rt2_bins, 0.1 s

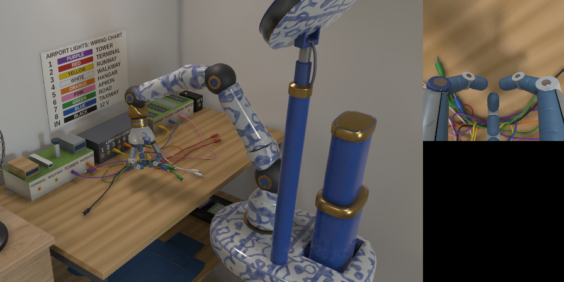R 501 94 63, -24 11 -96, 88 44 -17, 19, tips 0 -18 133, 15 9 133, -15 8 132. Base. Camera -513 1217 960, 49 -74 -46, -82 -57 4

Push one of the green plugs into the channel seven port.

0 133 110 125 129 130 136 221 128 128 128 128 128 128 128 128 128 128 128 128
